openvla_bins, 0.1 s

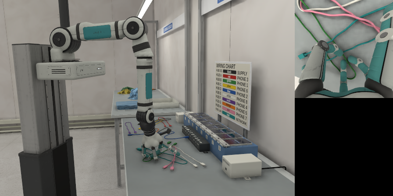R 47 305 1307, 23 88 42, -55 48 -69, 21, tips 0 -17 133, 113 -36 129, 12 15 133, -12 15 133, -111 -36 131. Base. Camera 1366, -3 -99 -16

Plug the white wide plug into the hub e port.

128 128 128 128 128 128 28 128 128 127 125 129 130 129 129 127 127 129 127 129 128 129 128 128 128
